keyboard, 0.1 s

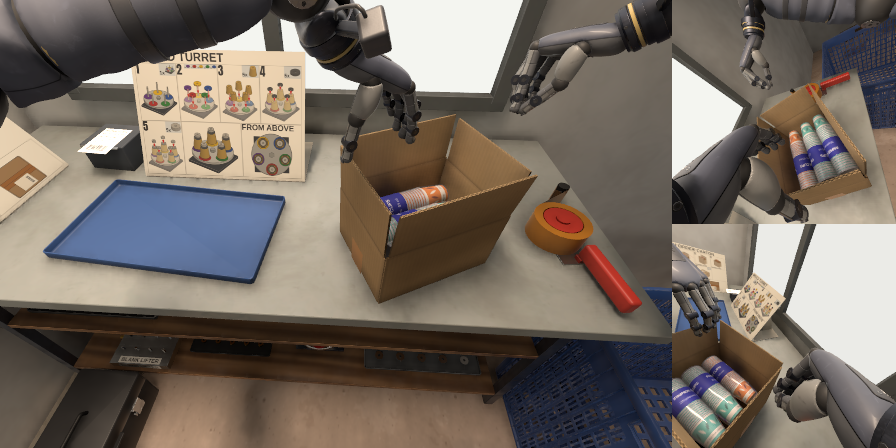R 299 232 492, -32 94 -13, -59 -9 80, 0, tips 14 42 123, 22 51 126, 4 50 125, -12 51 122, -28 53 109. L 61 240 392, 0 100 0, -86 0 -50, 90, tips 15 6 124, 21 -99 125, 4 -100 125, -13 -100 121, -28 -100 105. Base. Head 4 46. Camera 1292, 0 72 70, 100 0 0

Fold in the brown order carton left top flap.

R> a3 f14 s1 L> d2 f14 w1
